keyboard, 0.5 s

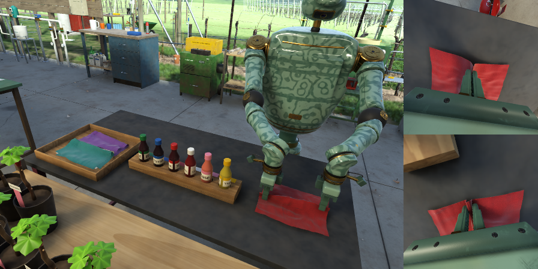R 284 652 736, 1 100 0, 42 -1 91, 10. L 467 624 658, 0 100 0, -43 0 -90, 2. Base. Camera 666, 3 48 88, 100 -5 0

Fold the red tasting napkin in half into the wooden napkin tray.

R> d1 r34 q2 x4 L> r12 w1 q2 x2
